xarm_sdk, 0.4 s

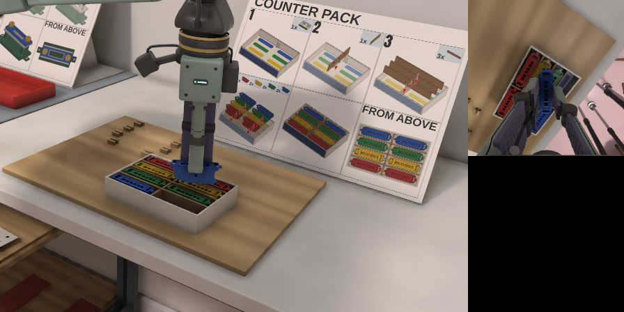R 624 -181 919, 1 0 -100, -90 -44 0, 19. Camera 44 -477 1236, 83 34 -43, 42 -90 10
arm.set_servo_cartesian([624.1, -181.4, 918.6, -179.7, -0.4, -63.8])
arm.set_gripper_position(135)

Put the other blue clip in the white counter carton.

arm.set_servo_cartesian([590.3, -177.8, 908.1, -180.1, -0.1, -94.0])
arm.set_gripper_position(0)
